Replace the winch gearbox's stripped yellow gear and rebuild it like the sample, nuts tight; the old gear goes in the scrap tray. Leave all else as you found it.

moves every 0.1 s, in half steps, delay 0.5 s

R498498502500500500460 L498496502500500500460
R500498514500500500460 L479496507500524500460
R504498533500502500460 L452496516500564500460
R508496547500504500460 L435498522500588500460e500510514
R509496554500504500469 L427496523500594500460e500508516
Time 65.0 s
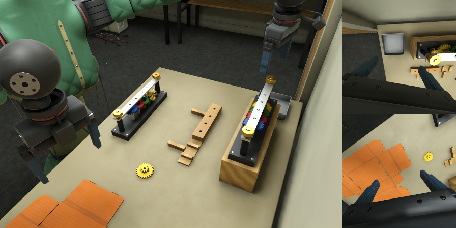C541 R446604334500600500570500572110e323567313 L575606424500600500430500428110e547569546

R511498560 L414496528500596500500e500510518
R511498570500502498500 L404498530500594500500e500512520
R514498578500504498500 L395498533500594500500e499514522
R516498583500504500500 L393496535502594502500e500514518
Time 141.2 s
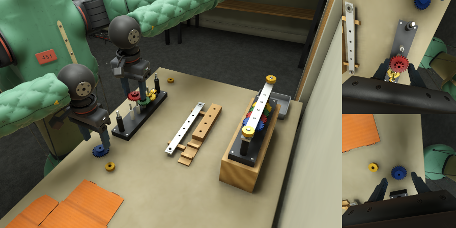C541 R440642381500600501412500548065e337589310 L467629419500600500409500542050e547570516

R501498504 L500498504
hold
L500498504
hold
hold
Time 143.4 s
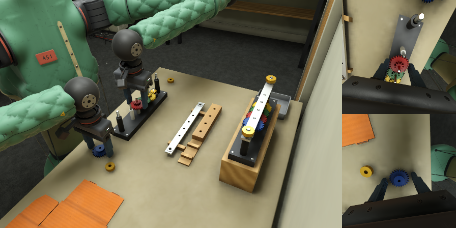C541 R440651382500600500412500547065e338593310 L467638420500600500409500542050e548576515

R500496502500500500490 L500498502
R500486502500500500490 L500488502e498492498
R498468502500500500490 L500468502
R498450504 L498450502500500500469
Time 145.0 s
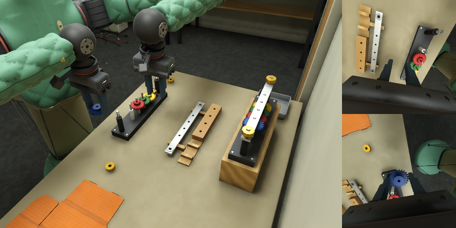C541 R442624401500600500413500549051e350577312 L487622411499600500410499544033e547570521

R524528503 L509552491e503530488
R506520501 L500532498500502498500
R500508500 L498514500
hold
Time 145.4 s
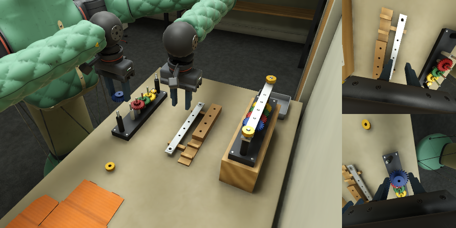C541 R457623411499600500413500550051e372573318 L505630404499600500411499545033e548575522

hold
hold
hold
L496496500
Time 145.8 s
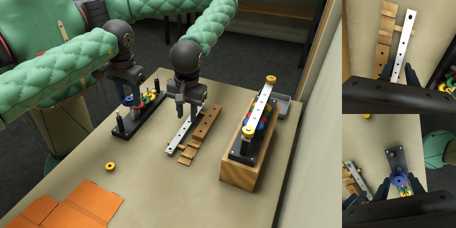C541 R463628412500600500414500550051e378576320 L508640402500600500411500546033e549580521

R494498499 L494496497
hold
R496496500
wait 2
R498500500 L496504501
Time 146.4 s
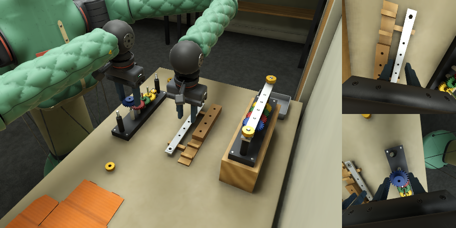C541 R463629412500600500414500550051e378576320 L508640402500600500411500546033e549580521

R496504500 L496510501
R496506500 L498516500
R498508500 L498518500
R498512502 L498520500
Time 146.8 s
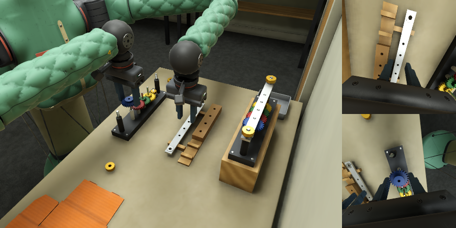C541 R462629412500600500414500550051e378576320 L508640402500600500411500546033e549580521

R498516502 L498518502
R498516500 L498514502
R496516500 L498514500
R496514500 L498512500
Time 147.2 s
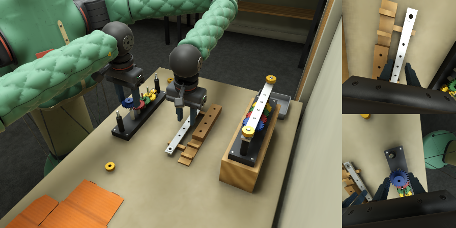C541 R462630412500600500414500550051e378577319 L508643402500600500411500546033e549582521

R498510502 L496508500
R498504502
hold
R498498500
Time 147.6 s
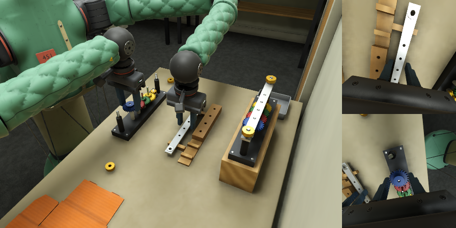C541 R462634412500600500414500550051e378579319 L508647402500600500411500546033e550584521

hold
R498498500500500500514 L498498500500500500467
hold
hold
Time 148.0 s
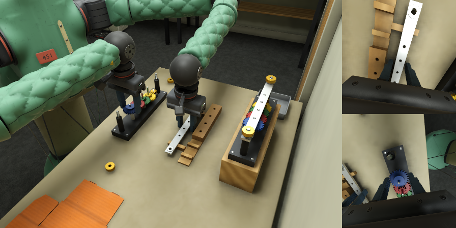C541 R462636412500600500414500550051e378581319 L507649402500600500411500546033e550586520

hold
R498494502 L498492502
R498478502 L498476502e499488496
R496458500500498500476e496480501 L498454500
